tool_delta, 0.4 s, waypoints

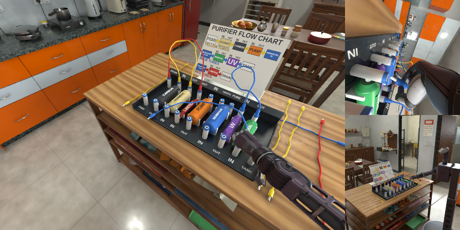R 271 500 375, 34 43 84, -87 -21 45, 3, tips 14 27 90, 16 47 91, 5 37 53, -8 36 47, -18 35 42. Base. Head 22 46. Camera 616, 0 72 70, 100 0 0

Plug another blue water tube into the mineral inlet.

R502497504502500495497t504520489i504482487m500500500r500499500l500500500 B500500500
